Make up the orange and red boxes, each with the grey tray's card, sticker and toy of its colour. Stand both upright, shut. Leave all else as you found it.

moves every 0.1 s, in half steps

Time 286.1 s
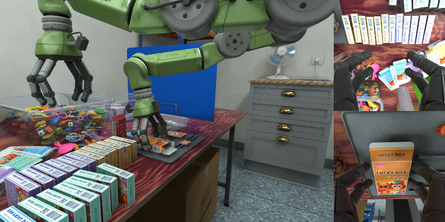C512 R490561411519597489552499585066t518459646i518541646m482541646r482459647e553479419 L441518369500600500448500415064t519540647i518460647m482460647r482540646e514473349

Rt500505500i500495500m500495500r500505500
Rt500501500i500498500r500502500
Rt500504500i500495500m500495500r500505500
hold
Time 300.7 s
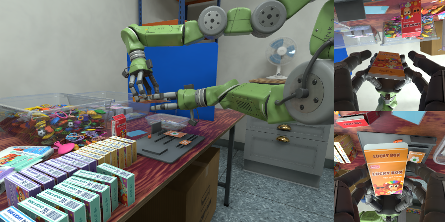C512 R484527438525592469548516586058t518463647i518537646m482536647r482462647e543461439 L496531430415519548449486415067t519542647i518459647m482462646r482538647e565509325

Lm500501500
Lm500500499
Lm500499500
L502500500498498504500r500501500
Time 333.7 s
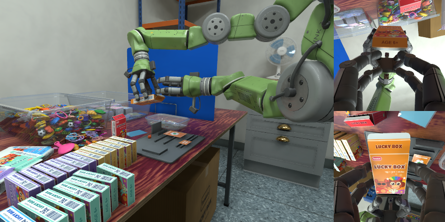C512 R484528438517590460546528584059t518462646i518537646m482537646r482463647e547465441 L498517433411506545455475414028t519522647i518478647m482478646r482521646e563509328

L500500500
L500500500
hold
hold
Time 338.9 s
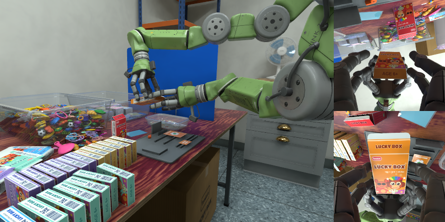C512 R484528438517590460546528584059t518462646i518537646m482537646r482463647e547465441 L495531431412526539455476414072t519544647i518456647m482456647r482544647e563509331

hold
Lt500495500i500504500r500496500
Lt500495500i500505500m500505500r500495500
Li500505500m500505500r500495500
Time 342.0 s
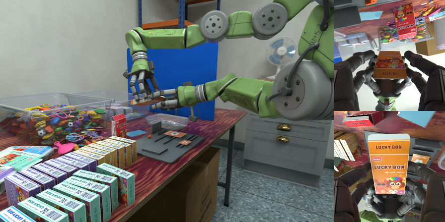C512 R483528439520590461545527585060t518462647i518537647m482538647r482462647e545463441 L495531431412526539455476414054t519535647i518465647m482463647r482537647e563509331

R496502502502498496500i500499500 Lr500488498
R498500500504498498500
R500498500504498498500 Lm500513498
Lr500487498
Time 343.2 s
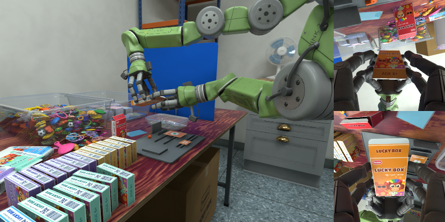C512 R482529439524590464545523586060t518462647i518538647m482538647r482462647e541460441 L495531431412526539455476414054t519535647i518465647m482463647r482536647e563509331

hold
R504498500502500500500 Lm500516497
hold
Lr500484497
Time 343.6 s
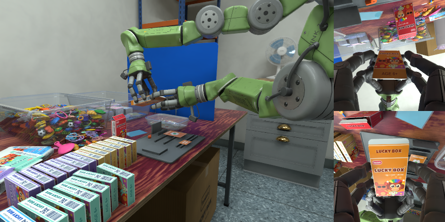C512 R482528439524590465545522587060t518462647i518538647m482538647r482462647e541459441 L495531431412526539455476414054t519535647i518465647m482464647r482536647e563509331

R502498498
Lm500517497
hold
Lr500483497
Rt500503500i500496500m500496500r500504500
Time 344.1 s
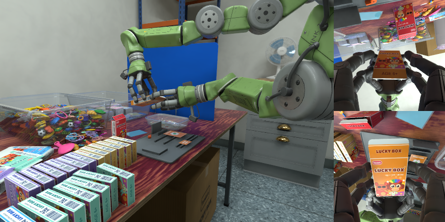C512 R482528439524590465545522587060t518462647i518538647m482538647r482462647e541459441 L495531431412526539455476414054t519535647i518465647m482464647r482536647e563509331

Rt500505499i500493499m500493499r500507499 Lm500518497
Ri500492499m500492499r500508499
Rt500505499 Lr500482497
hold
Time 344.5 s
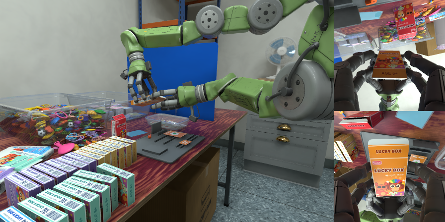C512 R482528439524590465545522587058t518463646i518537647m482537647r482463647e541459441 L495531431412526539455476414054t519535647i518465647m482464647r482536647e563509331

Lm500519496
hold
Lt500503500i500497500m500517497r500484497
Lt500507500i500493500m500512498r500488498
Lm500511498r500489498
Lm500510498r500490498
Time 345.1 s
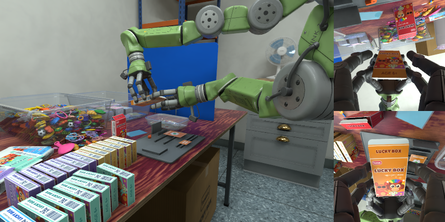C512 R482528439524590465545522587058t518463646i518537647m482537647r482463647e541459441 L495531431412526539455476414064t519540647i518460647m482463647r482537647e563509331

Lm500509498r500491498
Lm500508498r500492498
Lr500493498
Lm500507499r500494499
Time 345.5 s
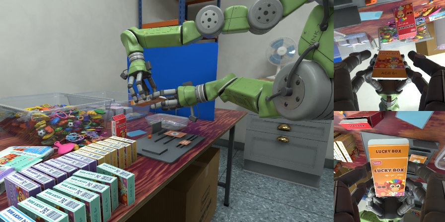C512 R482528439524590465545522587058t518463646i518537647m482537647r482463647e541459441 L495531431412526539455476414067t519541647i518458646m482463646r482537646e563509331

Lm500506499r500495499
Lm500505499
L504498498498500498500m500504500r500496500
L508494498498500496500m500503500r500497500
L512490496496500494500m500503500
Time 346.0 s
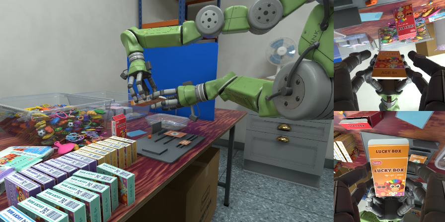C512 R482528439524590465545522587058t518463646i518537647m482537647r482463647e541459441 L495530431412528538455476414067t519541647i518458646m482462646r482537646e563509331

L518484494498498494500m500502500r500498500
L520480495498498496500m500501500r500499500
L518480496m500499500r500501500
L512484498m500496500r500504500
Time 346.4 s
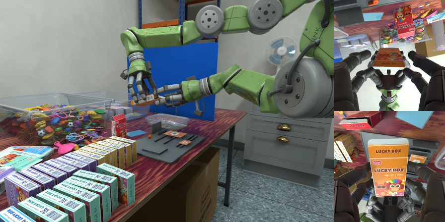C512 R482528439524591465545522587058t518463646i518537647m482537647r482463647e541459441 L499527430413531537455476414067t519541647i518458646m482463646r482536646e563508330

L508488500m500495500r500505500
L506492500
hold
hold
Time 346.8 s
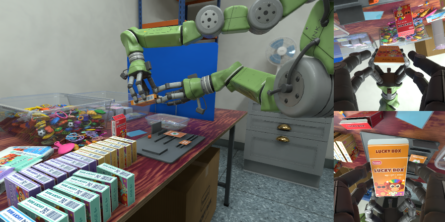C512 R482528439524591465545522587058t518463646i518537647m482537647r482463647e541459441 L500526430413531537455476414067t519541647i518458646m482459646r482541646e563508330

hold
hold
hold
hold
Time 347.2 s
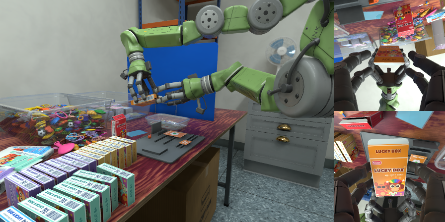C512 R482528439524591465545522587058t518463646i518537647m482537647r482463647e541459441 L500526430413531537455476414067t519541647i518458646m482459646r482541646e563508330

hold
Lt500495499i500505500m500505500r500495500
L502500500t500489499i500511500m500511500r500489500
Lt500488499i500512500m500512500r500488500
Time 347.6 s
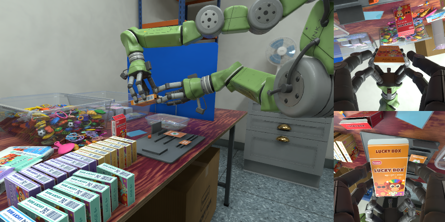C512 R482528439524591465545522587058t518463646i518537647m482537647r482463647e541459441 L500526430413531537455476414058t519537646i518462647m482463646r482537646e563508330

Lt500488500i500512500m500512500r500488500
Lt500489500i500512500m500511500r500489500
Lt500492498i500512497m500512497r500488497
Lt499500500i500501500m500501500r500499500
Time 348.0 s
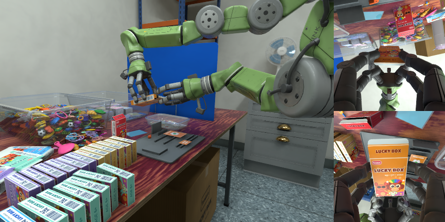C512 R482528439524591465545522587058t518463646i518537647m482537647r482463647e541459441 L500526430413531537455476414030t519523646i518477646m482477646r482523646e563508330

Lt500500501i500501500m500501500r500499500
Lt500487497i500518495m500517495r500483495
Lt500500501i500501501m500500501r500500501
L500500500t500495499i500507499m500507499r500493499
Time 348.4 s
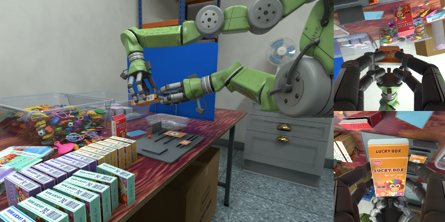C512 R482528439524591465545522587058t518463646i518537647m482537647r482463647e541459441 L500526430413531537455476414013t519516645i518487644m482486644r482513644e563508330

L500502500t500506502i500491503m500492503r500508503
L502506498
L504508496
L504510496
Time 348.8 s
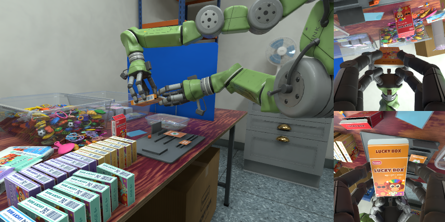C512 R482528439524591465545522587058t518463646i518537647m482537647r482463647e541459441 L500527430413531537455476414026t519521646i518479647m482479646r482520646e563508330

L502510496
L502508496
hold
L498502500
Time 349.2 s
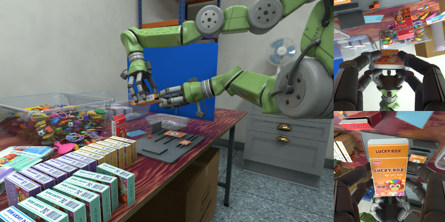C512 R482528439524591465545522587058t518463646i518537647m482537647r482463647e541459441 L500529430413531537455476414027t519522647i518478647m482479647r482521646e563508330

L492502504
L488504506
L488504506
hold
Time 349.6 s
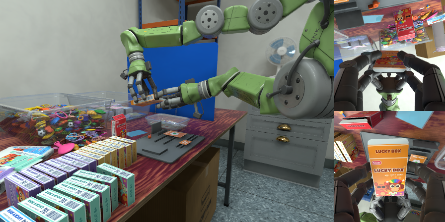C512 R482528439524591465545522587058t518463646i518537647m482537647r482463647e541459441 L497530431413531537455476414027t519522647i518478647m482479647r482521646e563508331

hold
L508496498
L512492496
L510482500
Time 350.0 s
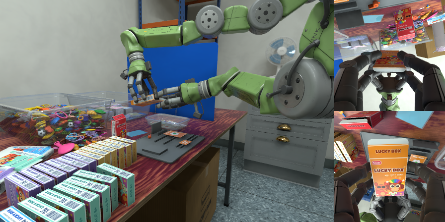C512 R482528439524591465545522587058t518463646i518537647m482537647r482463647e541459441 L498529430413531537455476414027t519522647i518478647m482479647r482521646e563508331

L504474504
L502468508
L500468510
L500476506502500500500
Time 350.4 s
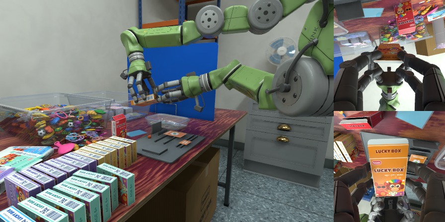C512 R482528439524591465545522587058t518463646i518537647m482537647r482463647e541459441 L498523432413531537455476414027t519522647i518478647m482479647r482521646e563507332

L500490502
hold
hold
hold
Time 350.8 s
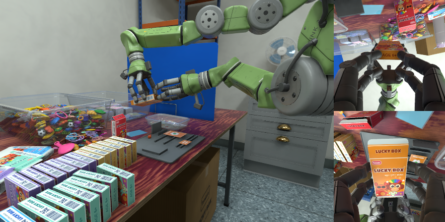C512 R482528439524591465545522587058t518463646i518537647m482537647r482463647e541459441 L498522432413531538455477414027t519522647i518478647m482479647r482521646e563507332

L502498500
L502496502
L500494502
L500494502
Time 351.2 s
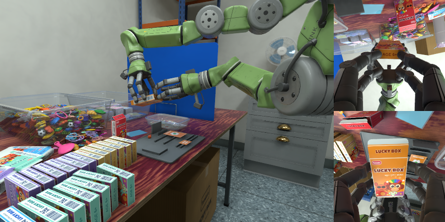C512 R482528439524591465545522587058t518463646i518537647m482537647r482463647e541459441 L498522433413531538455477414027t519522647i518478647m482479647r482521646e563507333

L500494502
L500496502
hold
hold
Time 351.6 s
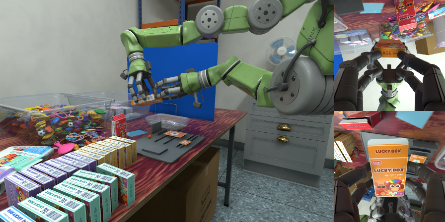C512 R482528439524591465545522587058t518463646i518537647m482537647r482463647e541459441 L498521433413531538455477414027t519522647i518478647m482479647r482521646e563507333

hold
L500498500
L498496502
L498496502
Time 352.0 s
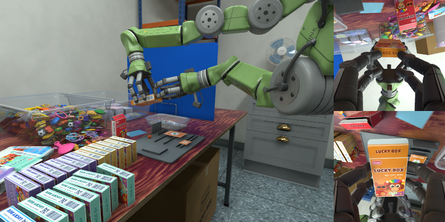C512 R482528439524591465545522587058t518463646i518537647m482537647r482463647e541459441 L497521433413531538455477414027t519522647i518478647m482479647r482521646e563507334

hold
L500498500
L498498502
hold
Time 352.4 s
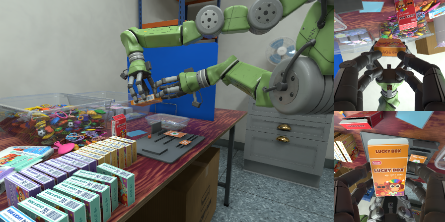C512 R482528439524591465545522587058t518463646i518537647m482537647r482463647e541459441 L497521434413531538455477414027t519522647i518478647m482479647r482521646e563507334

hold
hold
hold
hold
